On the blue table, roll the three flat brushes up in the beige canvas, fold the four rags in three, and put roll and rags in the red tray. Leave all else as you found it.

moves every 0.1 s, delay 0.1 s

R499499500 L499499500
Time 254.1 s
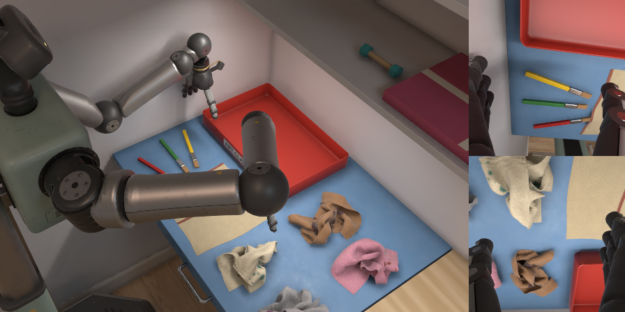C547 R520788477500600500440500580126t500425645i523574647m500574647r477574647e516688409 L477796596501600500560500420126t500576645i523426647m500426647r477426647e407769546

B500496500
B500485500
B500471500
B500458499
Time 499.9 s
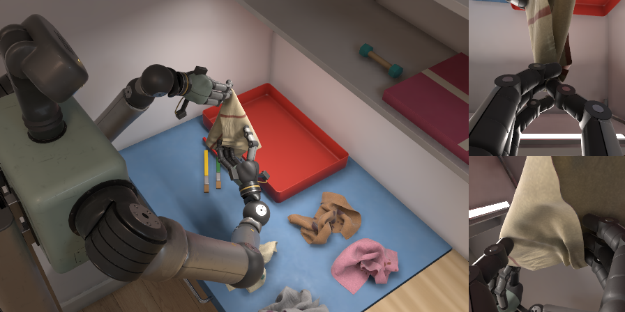C547 R505772530474459588439577518079t500451645i523548647m500548647r477548646e508752408 L497728530568553550442497581000t500508644i523506643m500492649r477504644e400766509

hold
hold
hold
hold
hold
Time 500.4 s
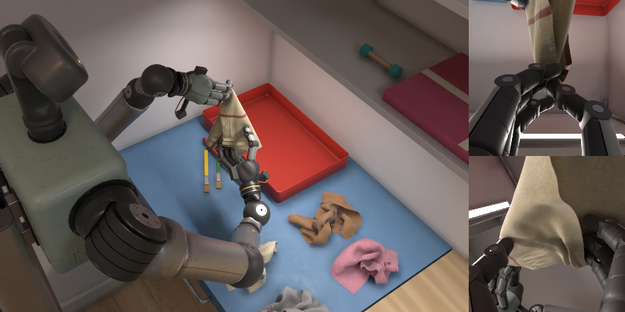C547 R505772530474459588439577518079t500451645i523548647m500548647r477548646e508752408 L497728530568553550442497581000t500508644i523506643m500492649r477504644e400766509

hold
Rt500501500r500499500
R498499499t500504500i500496500m500496500r500496500
R498500498t500505500i500495500m500495500r500495500
R498500498i500495500m500495500r500494500
R498500498i500495500m500495500r500495500
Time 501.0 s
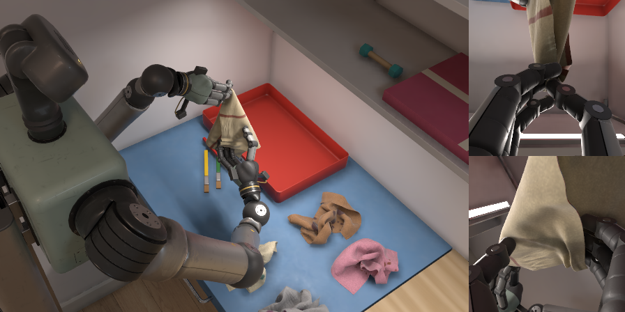C547 R505773530474459588439577518071t500454645i523544647m500544647r477543646e508752408 L497728530568553550442497581000t500508644i523506643m500492649r477504644e400766509

R497501498t500503500i500495500m500495500r500495500
R497501497t500505500i500495500m500495500r500495500
Ri500495500m500495500r500495500
R498500498t500505500i500495500m500495500r500495500
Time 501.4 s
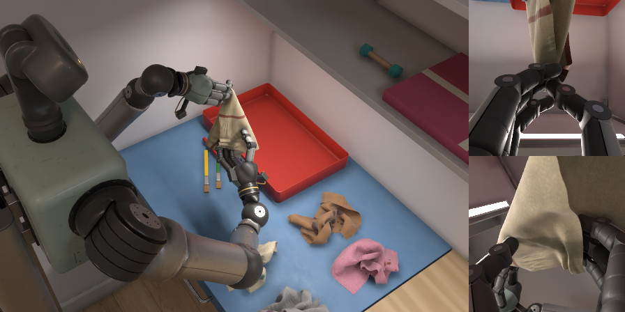C547 R504773529474459588439577518062t500458645i523538647m500538647r477537646e507753408 L497728530568553550442497581000t500508644i523506643m500492649r477504644e400766509

R498500498t500505500i500495500m500495500r500495500
R497500498t500505500i500495500m500495500r500495500
R497500498t500505500i500495500m500495500r500495500
R498501498t500505500i500495500m500495500r500495500
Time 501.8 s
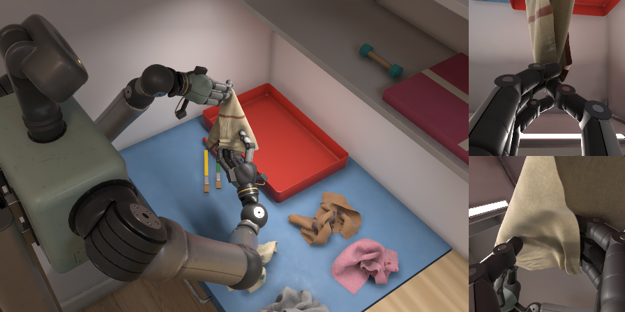C547 R503774529474459588439577518051t500463645i523532647m500532647r477532646e507753407 L497728530568553550442497581000t500508644i523506643m500492649r477504644e400766509

R498500498t500505500i500495500m500495500r500495500
R498500498t500505500i500495500m500495500r500495500
R498500498t500505500i500495500m500495500r500495500
R498500498t500505500i500495500m500495500r500495500
